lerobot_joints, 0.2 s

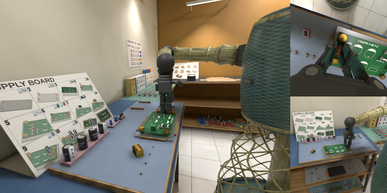R joints 98 35 80 123 -88 -82 -78, 572 -20 67, 0 0 -100, 25 97 0, 21. Torso joints 561. Base. Camera 627 648 300, 7 -97 -24, -100 -6 -5
{"j1.pos": 97.8, "j2.pos": 35.3, "j3.pos": 80.1, "j4.pos": 123.2, "j5.pos": -87.8, "j6.pos": -82.3, "j7.pos": -78.1, "grip.pos": 18, "t1.pos": 561.5, "forward.pos": 0.0, "left.pos": 0.0, "turn_left.pos": 0.0}

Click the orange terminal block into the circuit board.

{"j1.pos": 97.7, "j2.pos": 35.3, "j3.pos": 80.1, "j4.pos": 123.2, "j5.pos": -87.8, "j6.pos": -82.2, "j7.pos": -78.1, "grip.pos": 20, "t1.pos": 561.4, "forward.pos": 0.0, "left.pos": 0.0, "turn_left.pos": 0.0}
